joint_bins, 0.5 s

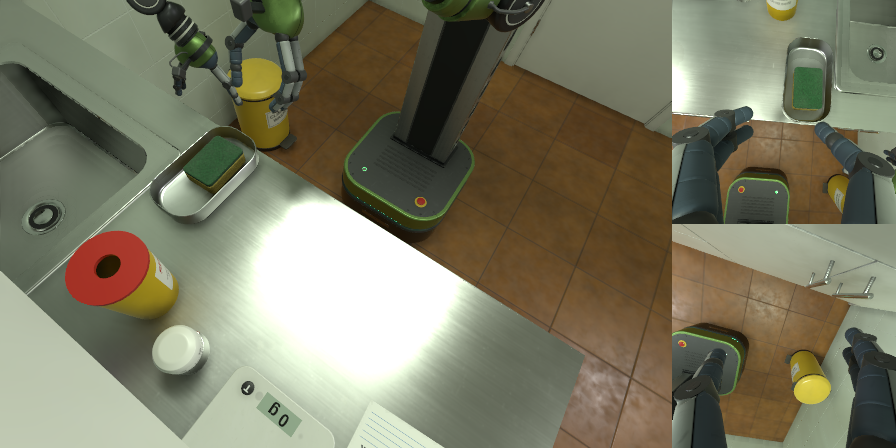R joints 26 29 55 28 -110 45, 563 -398 824, 5 -2 -100, 38 -92 3, 126, tips 0 -75 146, 12 74 147, -12 74 147. L joints -30 28 92 22 -76 112, 653 -109 1065, 50 1 -87, 1 -100 0, 68, tips 0 43 146, 12 -42 147, -12 -42 147. Torso joints 693. Camera 943 226 1467, -38 -23 -90, -58 82 3

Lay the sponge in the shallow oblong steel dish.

done
